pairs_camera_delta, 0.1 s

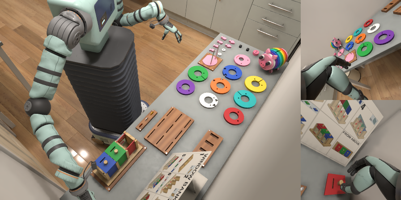R -208 404 856, 4 56 83, 50 71 -50, 32, tips 13 17 105, 17 61 106, 3 62 106. L 122 -355 1318, 3 57 82, -96 -21 18, 81, tips 13 10 103, 18 -89 104, 3 -90 105. Base. Camera 1023, -3 -57 -82

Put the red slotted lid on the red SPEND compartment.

R: position x=-3 y=+21 z=+10 rotation rx=-0.1 ry=+4.7 rz=+7.7 grip=+1 thumb thumb_x=+0 thumb_y=+0 thumb_z=+0 index index_x=+0 index_y=+0 index_z=+0 middle middle_x=+0 middle_y=-1 middle_z=+0 | L: position x=+0 y=+0 z=+0 rotation rx=+0.0 ry=+0.0 rz=+0.0 | base forward=+0 left=+0 turn_left=+0.0
